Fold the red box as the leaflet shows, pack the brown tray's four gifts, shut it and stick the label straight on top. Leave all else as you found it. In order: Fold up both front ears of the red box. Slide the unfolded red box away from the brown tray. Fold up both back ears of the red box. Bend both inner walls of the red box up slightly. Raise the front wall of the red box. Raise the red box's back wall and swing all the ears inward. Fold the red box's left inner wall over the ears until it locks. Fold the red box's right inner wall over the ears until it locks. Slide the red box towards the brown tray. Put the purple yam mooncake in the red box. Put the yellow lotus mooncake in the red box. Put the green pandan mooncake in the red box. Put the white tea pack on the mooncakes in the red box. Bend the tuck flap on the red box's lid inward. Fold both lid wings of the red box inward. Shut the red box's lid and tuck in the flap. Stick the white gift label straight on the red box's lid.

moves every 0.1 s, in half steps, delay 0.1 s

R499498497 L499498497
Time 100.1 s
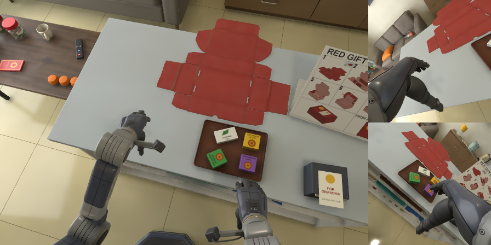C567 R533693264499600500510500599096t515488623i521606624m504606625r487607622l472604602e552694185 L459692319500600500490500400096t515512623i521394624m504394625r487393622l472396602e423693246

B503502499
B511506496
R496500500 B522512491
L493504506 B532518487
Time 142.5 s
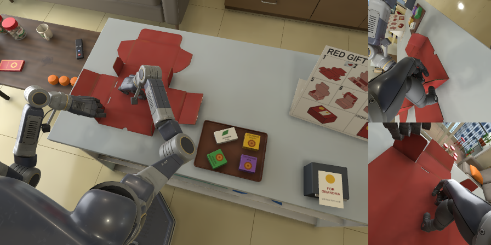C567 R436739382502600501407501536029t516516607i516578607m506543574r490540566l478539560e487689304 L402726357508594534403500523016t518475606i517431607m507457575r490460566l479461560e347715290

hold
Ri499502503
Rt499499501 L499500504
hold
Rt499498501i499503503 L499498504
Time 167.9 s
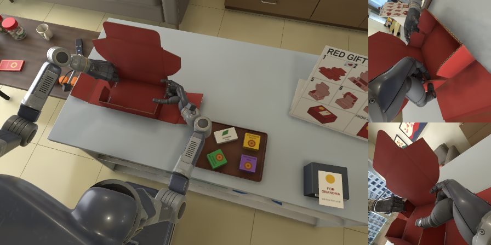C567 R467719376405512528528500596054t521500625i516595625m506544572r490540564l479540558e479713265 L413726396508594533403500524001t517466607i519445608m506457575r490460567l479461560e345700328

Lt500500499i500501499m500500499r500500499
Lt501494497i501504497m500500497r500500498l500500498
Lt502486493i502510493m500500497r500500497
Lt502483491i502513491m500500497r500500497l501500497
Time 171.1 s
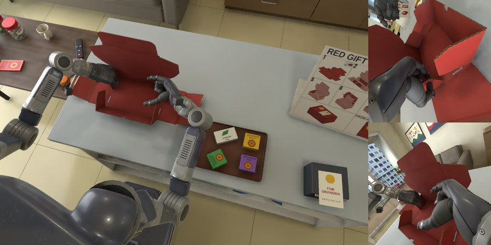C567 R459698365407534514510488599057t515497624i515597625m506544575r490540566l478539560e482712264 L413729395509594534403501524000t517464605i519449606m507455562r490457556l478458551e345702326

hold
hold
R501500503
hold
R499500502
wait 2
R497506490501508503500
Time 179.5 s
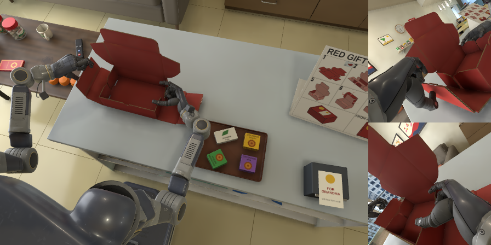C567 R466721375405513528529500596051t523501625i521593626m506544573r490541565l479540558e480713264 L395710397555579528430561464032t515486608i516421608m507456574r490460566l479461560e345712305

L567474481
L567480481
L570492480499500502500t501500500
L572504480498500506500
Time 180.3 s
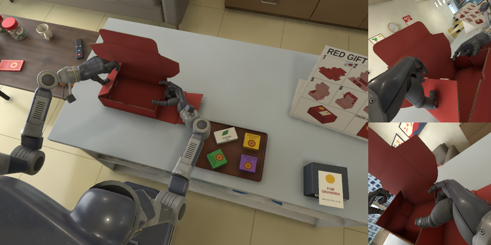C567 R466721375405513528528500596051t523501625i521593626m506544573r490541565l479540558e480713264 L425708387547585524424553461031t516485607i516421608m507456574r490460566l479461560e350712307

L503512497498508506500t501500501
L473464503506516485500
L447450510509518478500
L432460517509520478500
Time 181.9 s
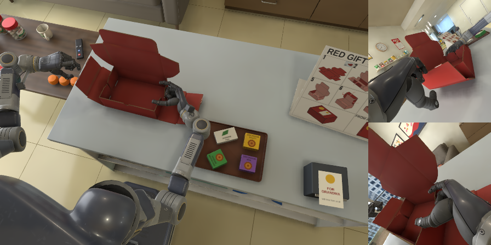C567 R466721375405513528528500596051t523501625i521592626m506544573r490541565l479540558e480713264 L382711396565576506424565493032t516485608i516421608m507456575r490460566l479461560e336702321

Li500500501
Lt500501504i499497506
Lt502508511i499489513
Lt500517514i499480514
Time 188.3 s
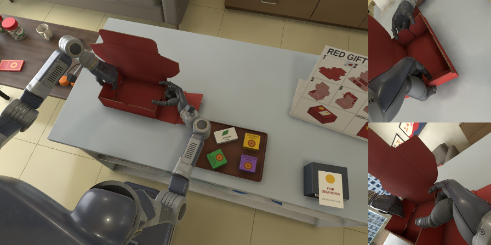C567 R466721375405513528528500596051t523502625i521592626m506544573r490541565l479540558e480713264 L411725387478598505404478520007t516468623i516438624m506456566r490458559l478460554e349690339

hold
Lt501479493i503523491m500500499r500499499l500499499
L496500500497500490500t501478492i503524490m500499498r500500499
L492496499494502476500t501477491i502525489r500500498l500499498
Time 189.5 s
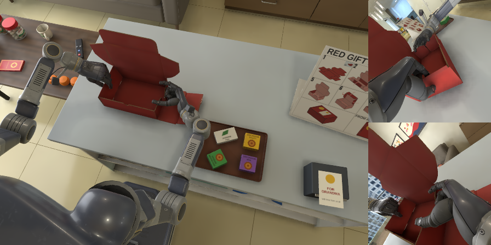C567 R466721375405513528528500596051t523502625i521593626m506544573r490541565l479540558e480713264 L410724387532595494407532520004t515467623i516441624m506454563r490457556l478458551e345699329

L499516502493500474500
L502526501
L503536499497500501500
L505544498497500507500t502482494
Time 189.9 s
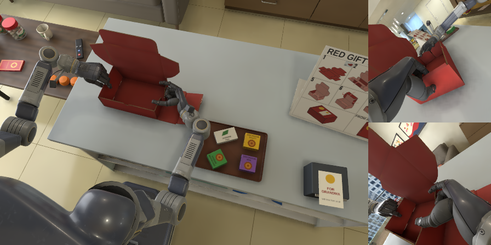C567 R466721375405513528528500596051t523502625i521593626m506544573r490541565l479540558e480713264 L409724387543590493412543519005t516466623i518440625m506453563r490457556l478458551e345700328

L505548498498500512500e497502497
L507550498497500514500
L507552498496500516500
L508554497497500520500
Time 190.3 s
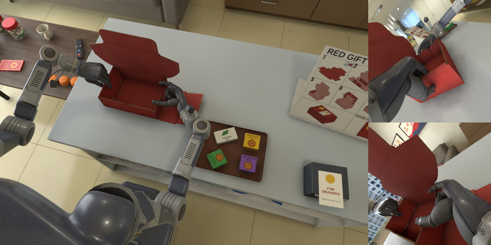C567 R466721375405513528528500596050t523504625i521594626m506544573r490541565l479540558e480713264 L410724387537593495409537520004t516465622i518441625m506453562r490457556l478458551e344699329

L508556497498500523500
L510556497497500525500
L508554497495500519500
L507552498494500511500t501483494i501512494
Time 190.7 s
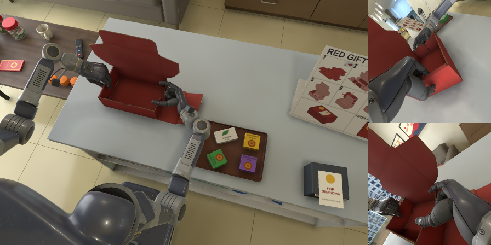C567 R466721374405513528528500596050t523503625i521594626m506544573r490541565l479540558e480713264 L410725387523597499405523521000t516465622i518446623m506454561r490457556l478458551e344698331

hold
L505550498
hold
hold
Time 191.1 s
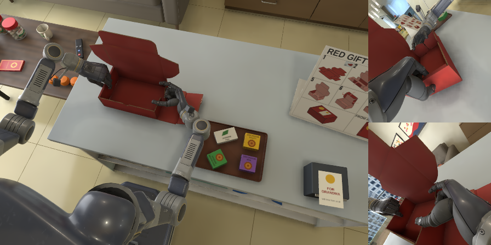C567 R466721374405513528528501596050t523503625i521594626m506544573r490541565l479540558e480713264 L410725387522598499405522521000t516465622i517446623m507454561r490457556l478458551e344698331

R499508504t492496499i498501500 L505540498
R499494502t492495499i498502500m500500501r500500501l500499501 L505534498
R505476498497498497500t493493499i498504500 L505532498
R510460491498496489500t496493499i498504499m500500501
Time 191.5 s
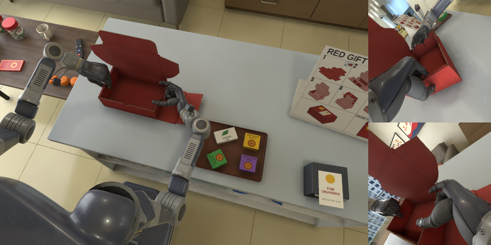C567 R466718374405514527528502596055t516499625i519596626m506544574r490541565l478539559e480713264 L410725387521598498405521521000t515465622i517446623m507454561r490457556l478458551e344698331

R520454486499492480500i496502500
R525460484498490476500i497501500
R525470486498492476500
R519480488498494482500
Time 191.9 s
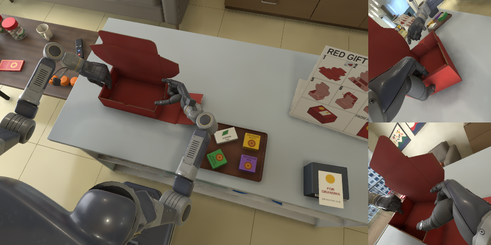C567 R470711371407528522523499597060t515495624i515599626m506544574r490541566l478539559e484712264 L410725387521598498405521521000t515465622i517446623m507454561r490457556l478458551e344698331

R510490495499496491500
hold
R501502503
hold
R501502503500500500500
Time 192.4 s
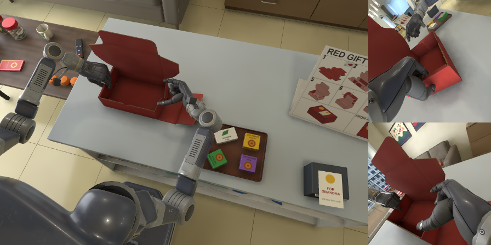C567 R472709370408534520521498598060t515495624i515598626m506544574r490541566l478539559e486711264 L410725387521598498405521521000t515465622i517446623m507454561r490457556l478458551e344698331

hold
R501504503
R503506503
hold
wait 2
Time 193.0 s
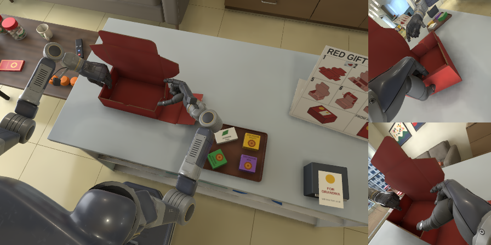C567 R472709370408534520520498598060t515495624i515598626m506544574r490541566l478539559e486711264 L410725387521598498405521521000t515465622i517446623m507454561r490457556l478458551e344698331

R513500499499496491500t500508500i500493500e521490502
R526500495501490481500t500512496i500489496
R538502491501486475500t500513490i500491494
R542502490501484470500t500512484i500489484
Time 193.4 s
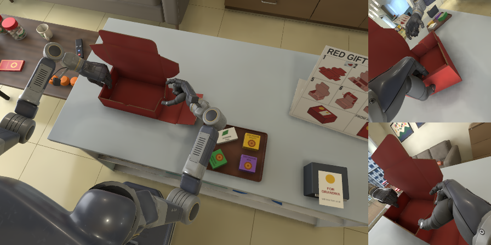C567 R476709368411542516515496599045t516506622i515588624m506544574r490541566l478539559e490709265 L410725387521598498405521521000t515465622i517446623m507454561r490457556l478458551e344698331

R545504489502484467500t500508494i500495497
R545506489505484465500t500509500i501489495m500500498r500500498l501501498
R542508490506484466500t500500497i501498495m500500501r500500501l501500500
R541510492508484469500t500505496i501495497m500500499r500500499l500500499
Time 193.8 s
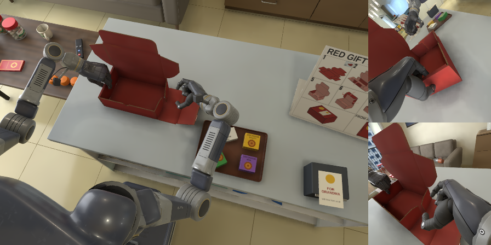C567 R486710365423563507502491600027t516518614i516576615m506544573r490541565l479539558e498704267 L410725387521598498405521521000t515465622i517446623m507454561r490457556l478458551e344698330

R540512492510486468500t500511495i501492499m500500497r500500497l500501498
R539512493510486468500t499498501i499502500m500500501r500500501l500500501
R536512495510486468500t500500501i500499497m500500499r499500500l501500500
R536514496512488468500t501495498i500504496m500500502r500500502l500500502
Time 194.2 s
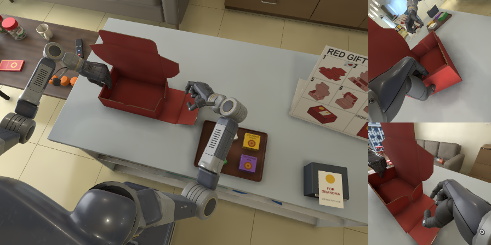C567 R495713363440580505488485598022t515521610i516574612m506544573r490540565l479539558e503700268 L410725387521598498405521521000t515465622i517446623m507454561r490457556l478458551e344698330

R531516497515488467500t501495497i500505497l500500501
R529518498518488468500t500495498e507498488
R528520500520488471500r500500501
R528520500521488472500
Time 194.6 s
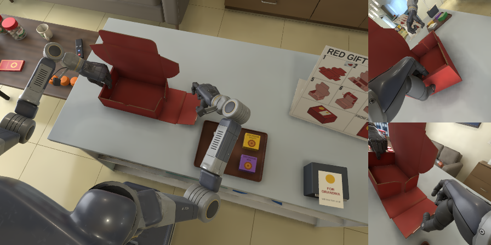C567 R503718362462592512473476593030t516516607i516579608m506544574r490540566l479539559e505699265 L410725387521598498405521521000t515465622i517446623m507454561r490457556l478458551e344698331

R524524498521488472500
R522528500521488474500
R521540502522488476500
R518554503521488478500
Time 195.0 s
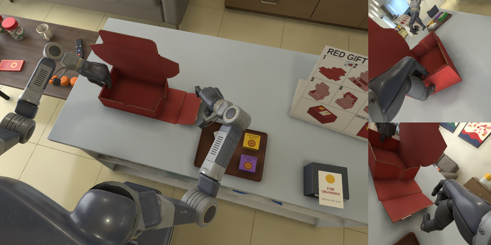C567 R509723362477595523461469587031t516515607i516579608m506544574r490540566l479539559e503701263 L410725387521598498405521521000t515465622i517446623m507454561r490457556l478458551e344698331

R497566507515492489500
R472566513
R456540515504500501500
R451510516504500501500
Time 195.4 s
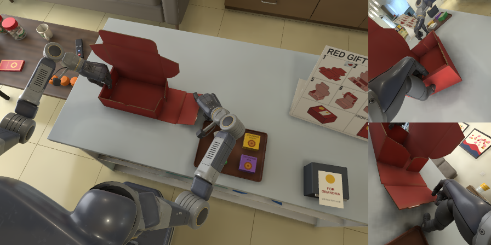C567 R505736364482593532454464581030t515516607i516579608m506544574r490540566l479539559e495706262 L410725387521598498405521521000t515465622i517446623m507454561r490457556l478458551e344698331

R459482512511500506500
R467462509517500511500e483510487
R472448506521500512500
R471440508521500512500
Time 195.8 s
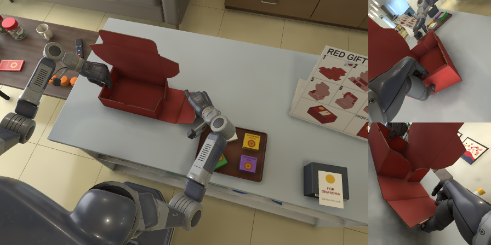C567 R497728367477588542457452576031t516515607i516579608m506544574r490540566l479539559e491709259 L410725387521598498405521521000t515465622i517446623m507454561r490457556l478458551e344698331

R466438511519500512500
R459440512515500510500
R454444515512500507500
R449448515507500505500
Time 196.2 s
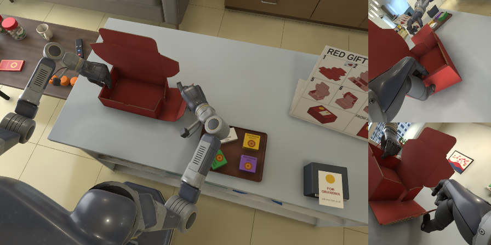C567 R489716369471581552460441570031t515515608i516579608m506544574r490540566l479539559e488710259 L410725387521598498405521521000t515465622i517446623m507454561r490457556l478458551e344698331

R444456517503500503500
R438464521
R434472522502500501500t501500500
R431480523e498500510
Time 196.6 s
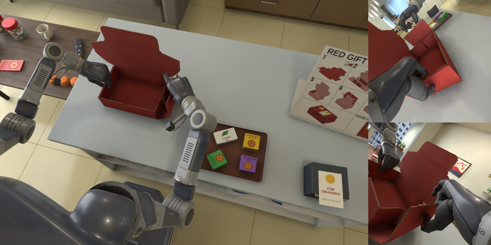C567 R475705373470579554461438569031t515515607i516579608m506544574r490540566l479539559e486711261 L410725387521598498405521521000t515465622i517446623m507454561r490457556l478458551e344698331

R429490524498500499500t501500500e502498511
R428502526496500499500
R429516524491500495500
R432528521486500492500
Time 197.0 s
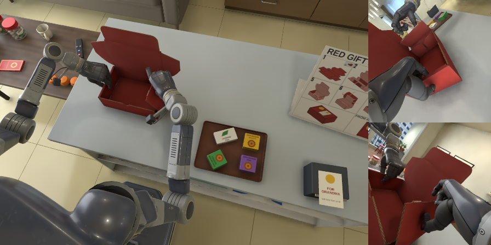C567 R461705377471580552460441570031t516515607i516579608m506544574r490540566l479539559e486711264 L410725387521598498405521521000t515465622i517446623m507454561r490457556l478458551e344698331

R446546518479500488500
R467554513475500486500t501500501
R496512500493492497500
R523466490512484509500
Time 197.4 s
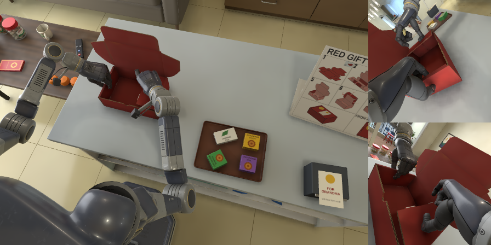C567 R452713379478589539455455577031t515515608i516579608m506544574r490540566l479539559e487709270 L410725387521598498405521521000t515465622i517446623m507454561r490457556l478458551e344698331

R550454481518482513500t502499500
R569462477518480513500
R579476477515480510500
R583490474512482509500e528488489
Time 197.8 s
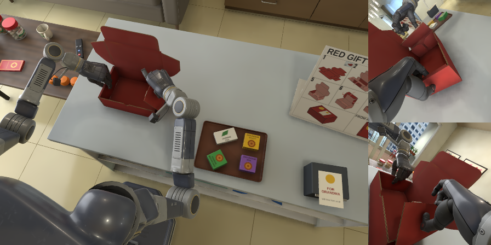C567 R462704375464581546450442564031t517515608i516579608m506544574r490540566l479539559e490708268 L410725387522598498405521521000t515465622i517446623m507454561r490457556l478458551e344698331

R588502471508482507500
R593514469504480506500t499500500
R596526468500482504500
R589532468501484503500
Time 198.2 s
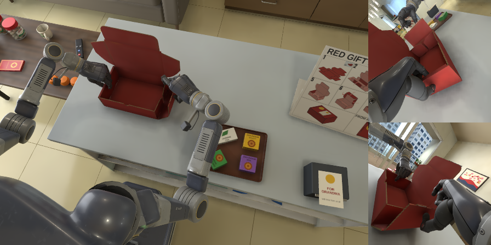C567 R481705368454577544444436553031t517515608i516579608m506544574r490540566l479539559e496705266 L410725387521598498405521521000t515465622i517446623m507454561r490457556l478458551e344698331

R572532474502486501500
R551526483500490500500
R526516493
R509508499
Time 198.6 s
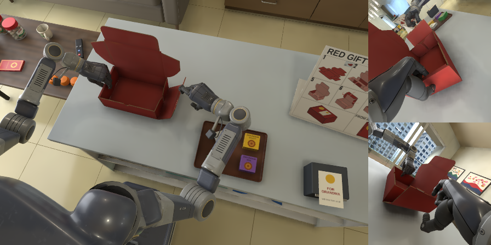C567 R495711362449576541441435547031t516515608i516579608m506544574r490540566l479539559e502701267 L410725387521598498405521521000t515465622i517446623m507454561r490457556l478458551e344698330

hold
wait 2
Rt500499503i499503505
Rt502492511i498511513
Rt500483515i499520515
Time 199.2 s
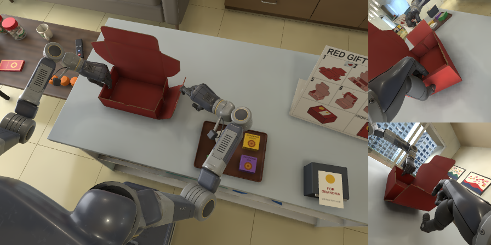C567 R495711362450576541441435548032t516514609i516580610m506544574r490540566l479539559e502701267 L410725387521598498405521521000t515465622i517446623m507454561r490457556l478458551e344698331

Rt497477510i501521508
Rt499483504i501511502
Rt500491500i501504500
Rt500497500
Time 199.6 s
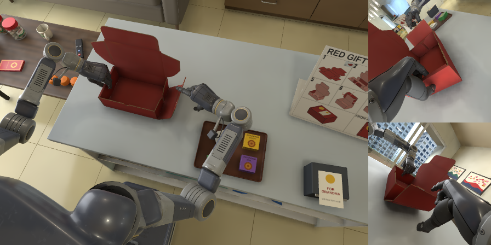C567 R495711362450576541440435548070t515489623i515605624m506544574r490540566l479539559e502701267 L410725387521598498405521521000t515465622i517446623m507454561r490457556l478458551e344698331

hold
R502502501t500504501i500496501
R514502497t500513501i500488501
R524502492t500514501i500488501
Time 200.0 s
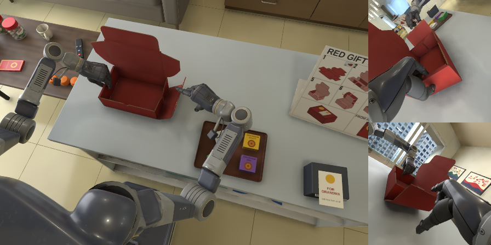C567 R496711362450576541441435548063t515492624i515599626m506544574r490540566l479539559e502701267 L410725387521598498405521521000t515465622i517446623m507454561r490457556l478458551e344698331

R530504488500498500500i500490499e519488496
R530506488500496500500i500490500
R524508492501494503500t500504499i500490500
R516508498501494503500t500510500i500495500
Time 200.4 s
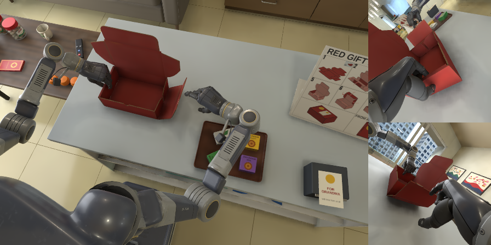C567 R502712359448576540440434546044t515504625i515584626m506544574r490540566l479539559e505698267 L410725387521598498405521521000t515465622i517446623m507454561r490457556l478458551e344698331

R506512500501494503500t500502500i499500500
R499514504503492503500t500507500i500492500m500500499r500500499l500500499
R468520511506488511500t500501500i500498500m500500501r500499500l501500500
R435522518511484517500t500502500m500500501r500499500
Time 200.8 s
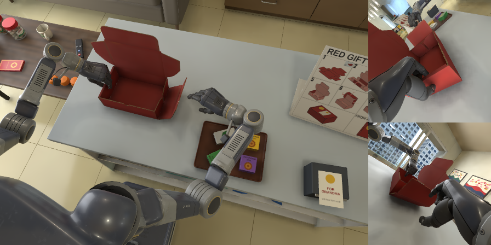C567 R500714359442572539440430540034t515511625i515578626m506544574r490540566l479539559e505698270 L410725387521598498404521521000t515465622i517446623m507454561r490457556l478458551e344698331

R421518523508488514500t500502500r500500501l500500501
R422510524r500501500
R425506523e472520494
R427506523e476518495
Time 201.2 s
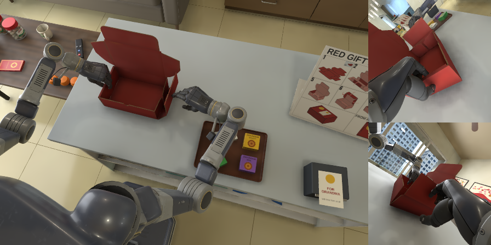C567 R485717363436567538442426534033t515513625i515580625m506544575r490540566l478539560e500701273 L410725387521598498405521521000t515465622i517446623m507454561r490457556l478458551e344698331

R429506524e475518499
R429508522499500497500e476514502
R438502521492500486500e489506502
R450494519485500477500e502496505
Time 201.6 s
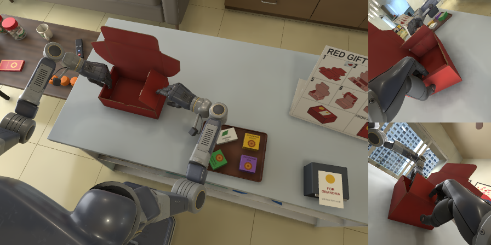C567 R468717368439571536439429536033t515513625i515581625m506544575r490541566l478539560e495705272 L410725387521598498405521521000t515465622i517446623m507454561r490457556l478458551e344698331

R468496516484502470500e514490509
R481502512482502468500i500499500e519484512
R488506508482500468500e524480516
R488508508480500469500
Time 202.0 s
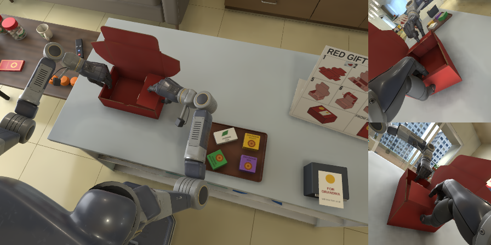C567 R464717370455585527427447543033t515513625i515580625m506544575r490541566l478539560e497703274 L410725387521598498405521521000t515465622i517446623m507454561r490457556l478458551e344698331

R490510509480500469500
R491510507482500469500
R493508506487500473500
R496508505488500481500
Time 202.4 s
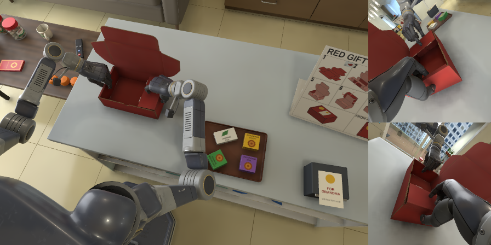C567 R462719371475596515418471549033t515513625i515580625m506544575r490541566l478539560e502697280 L410725387521598498405521521000t515465622i517446623m507454561r490457556l478458551e344698331

R499506504494500489500i501501500
hold
hold
hold
R499508504496498494500t500505499i500495500
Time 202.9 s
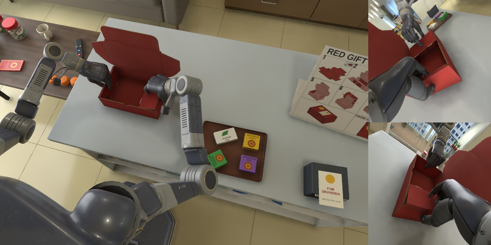C567 R462720371482598511416479550033t515513625i516580625m506544575r490541566l478539560e503695282 L410725387521598498405521521000t515465622i517446623m507454561r490457556l478458551e344698331

R500512504492496488500
R500514504489494483500t499500500i499500500
R500514504488492481500t500506500i500494500m500500499r500500499l501500499
R502512505490492481500m500500497r500500498l501500498
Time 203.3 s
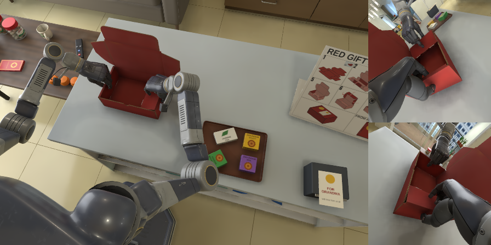C567 R463722371491599505413490548030t515516624i515578625m506544575r490541566l478539560e505691288 L410725387521598498405521521000t515465622i517446623m507454561r490457556l478458551e344698331

R503512503492494482500t501508499i501493499r500500497l500500498
R504510501493494485500t500507499i501493499m500500498l500500498
R506508502494494489500t500507499
R506508502494496489500t500507499i501493499m500500499
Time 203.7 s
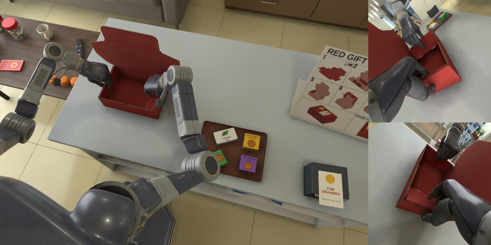C567 R464723371503600499410504543021t516522624i515572625m506544572r490540563l479539557e505687292 L410725387521598498405521521000t515465622i517446623m507454561r490457556l478458551e344698331

R504506501495496490500t500508499i501493499m500500498r500500499l500501499
R504506501495496492500t500508499i501492499e505484510
R504506501495496492500t500509499i501491499r500501498
R504506501497496490500t500509498i501489498m500500499l500500499
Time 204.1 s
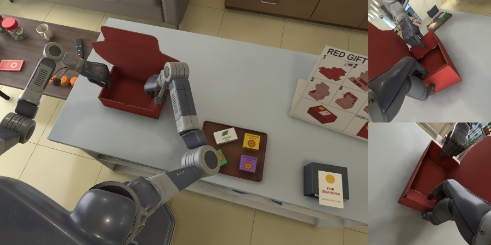C567 R465724371510599496409511541015t516526624i516569625m506544570r490540562l479540556e505685294 L410725387521598498405521521000t515465622i517446623m507454561r490457556l478458551e344698331

R504506501497496490500t500510498i501488498m500500499
R504504501497496492500t500511497i501488497m500500499l500500499
R504504501497496492500t500511497i501489497m500500499r500500499
R504506501497498492500t500512497i502487496m500500499l501500499
